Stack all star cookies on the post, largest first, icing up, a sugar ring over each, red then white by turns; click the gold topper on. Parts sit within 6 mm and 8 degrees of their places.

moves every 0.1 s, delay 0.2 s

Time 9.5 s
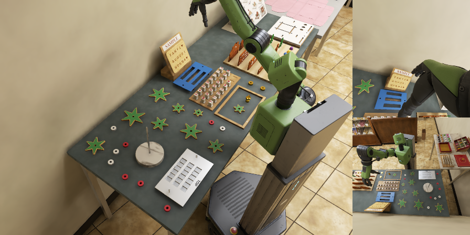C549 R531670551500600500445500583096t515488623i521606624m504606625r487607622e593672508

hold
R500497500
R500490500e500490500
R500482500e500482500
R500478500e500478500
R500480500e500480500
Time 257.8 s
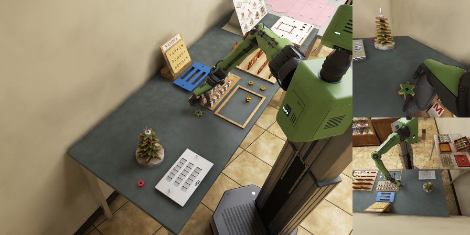C549 R538778507501590457400500497029t516517607i516578608m506544574r490540566e604678526

R499514496500513500500
R500513498500512500500
R500511500500509500500
R500509499500507500500
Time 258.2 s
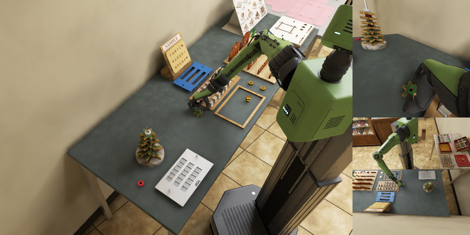C549 R537784504493590458401500516029t516517607i516578608m506544574r490540566e610685524

R500506500501505500500
R500504500500503500500
hold
hold
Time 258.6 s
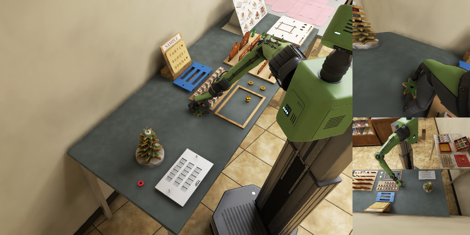C549 R537787504489590459404500527029t516517607i516578608m506544574r490540566e613690521

hold
hold
R500503499501502500500t500504500i500496500
R500505499500504500500t501512500i501488500
R500504499500503500500i501488500
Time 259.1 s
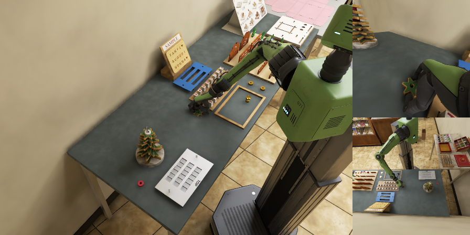C549 R537788504488590459404500529029t516517607i516577608m506544574r490540566e614690521

Rt501508500i501491500
Rt499499499i500499499
Rt499501499i501497498m500500497r500501498
Rt499503498i501495497r500500497
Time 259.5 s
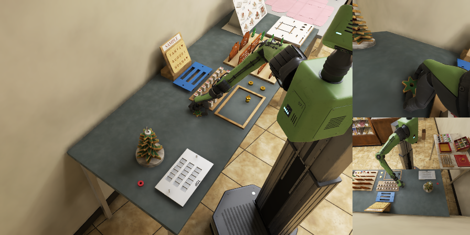C549 R536789504486591460405500532020t517522607i517571608m506544574r490540566e614692520

R502499501500498500500m500500497
R501495501500495500500t499506499i501493499m500500497r500500497
R497489501501492501500t500505499i501494499m500500497r500500497
R492485499501490502500t500503499i501496499m500500497
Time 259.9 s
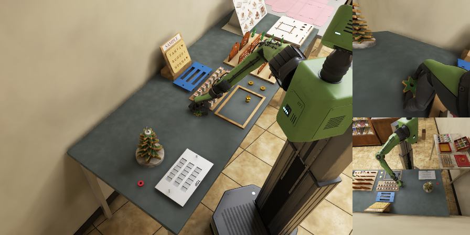C549 R537788504487591459405500530021t517522606i517571607m506544571r490540563e614692520

R478484492503493504500t499502499i500497499m500500497r500500497
R464484485506499506500r500501498
R455484480506505508500
R455486479505510508500t500502499r500501500
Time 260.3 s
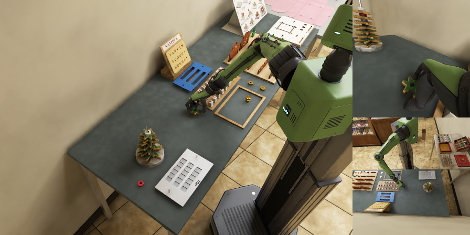C549 R530783502488591461402495519021t517522606i517571608m506544567r490540559e610687522

R456486478505513507500
R457483476504514506500
R460480474502514505500
R462477472501514503500
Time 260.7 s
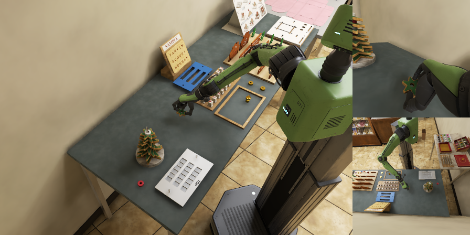C549 R510776494473592472407483533021t517522606i517571608m506544566r490542559e607697518

R465474471500513502500
R468472469499513501500
R472470468498512499500
R475467467497510499500
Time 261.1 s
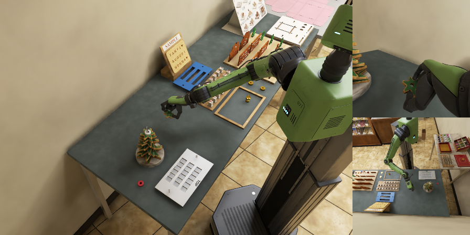C549 R495766482464591479416479551021t517522606i517571608m506544566r490542559e602711507

R479466467496508498500i501496498
R483465466495507497500t500503499i501495498m500501499r500501499
R487464465495505497500i501496499
R490464465495503496500t500502499
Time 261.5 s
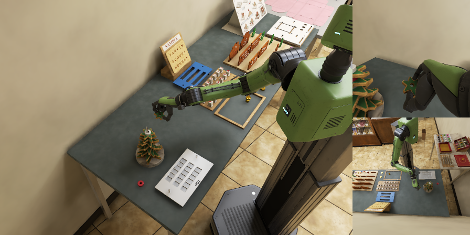C549 R484751467463591479424484563021t517522606i517571608m506544566r490542559e591722492

R492465464494502496500m500500501r500499500
R492467463494500495500i500496499r500499501
R491472464495497496500
R490478466496495497500
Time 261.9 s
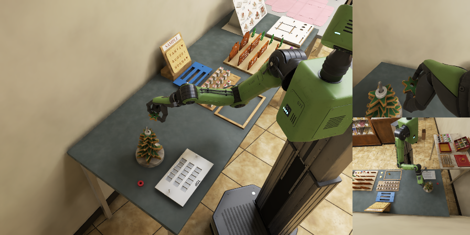C549 R480736452467591473427494568021t517522606i517571608m506545566r490542558e578727477

R488490472497494498500
R487499479498494499500
R490503487499495500500
R494503492500497500500
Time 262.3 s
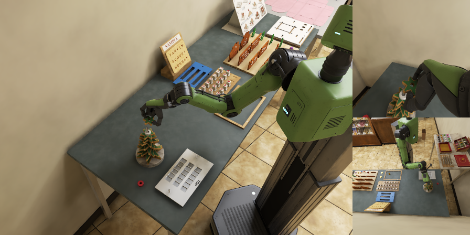C549 R476729438474591467422500562021t517522606i517571608m506545566r490542559e567727462

R497501496
hold
hold
R500502500501498501500
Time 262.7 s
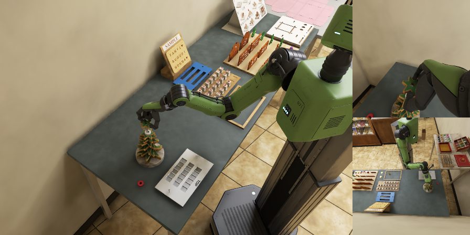C549 R474730435475591466420500559021t517522606i517571608m506545566r490542559e565727458

R500504499503496502500
R501505499502497502500
R501506500
R500508500500499500500
R500510500
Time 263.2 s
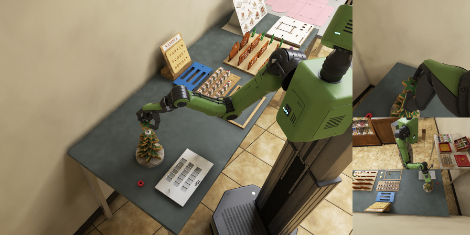C549 R474731435474591467417497556021t517522606i517571608m506545566r490542559e566727459

R500512500500499500500
R500513500
R500514500500499500500
R500513500
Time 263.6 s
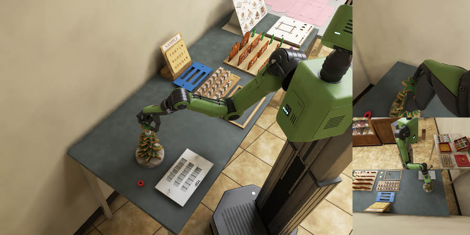C549 R474735435475591467417497555021t517522606i517571608m506545566r490542559e568728459

R500510500
R500506500
hold
R500501500
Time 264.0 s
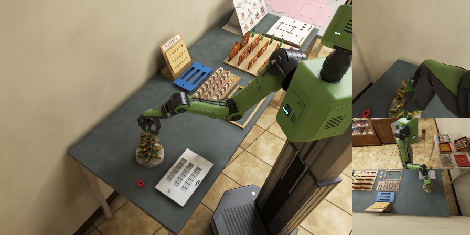C549 R474741435475591466416497554021t517522606i517571608m506545566r490542559e571729459

hold
hold
R500499500t500501500i501497499
R500497500i500499500
R501494501t500499500i500501500
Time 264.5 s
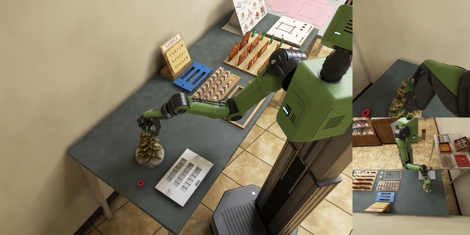C549 R474741435475591466416497554021t517522606i517571608m506545566r490542559e571729459

R502490501t500498500i500502500
R502481502501501501500t499496500i499504500
R502475499500500502500t497496500i499504499
R499478484499496502500t499497500i499504500m500499504r500499503
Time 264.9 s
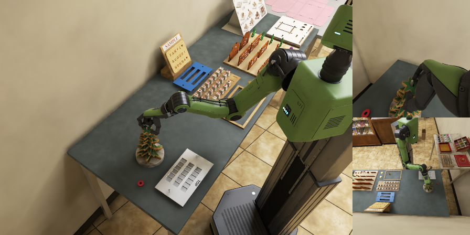C549 R474739435475591467416497555023t517521607i517573608m506545566r490542559e570729460

R494486467499491501500m500499505r500499505
R489495457498489500500i500501500m500500505r500499505
R488503452498488500500m500500504r500500504
R488509452498488500500
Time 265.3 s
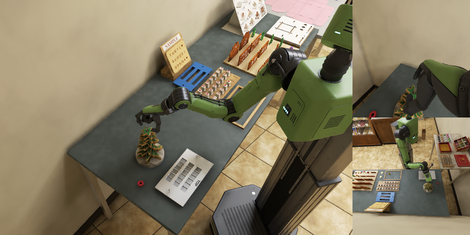C549 R473730429475590465413495550029t516517607i516577608m506544570r490541562e567728455

R488512453498488500500m500500502
R488517454498489500500
R489524458499490500500
R492533470500493499500
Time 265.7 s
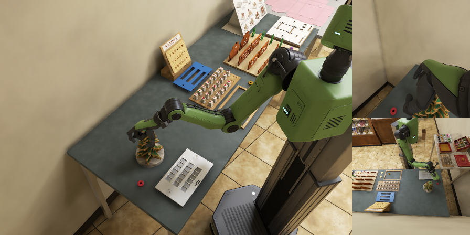C549 R468733409482589458406497534029t516517607i516577608m506544574r490541565e563727439

R496542484
R501546501500500499500
R504546513501502499500
R504544517501503499500
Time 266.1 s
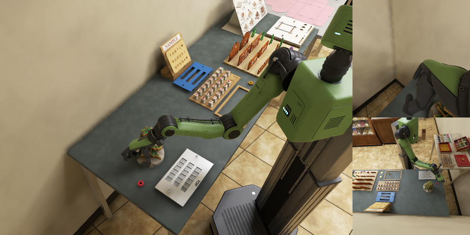C549 R465747395488589456403498523029t516517607i516577608m506544574r490541565e563726431

R504543515501502499500
R502537511501501499500
R501531507501501499500
R500522503
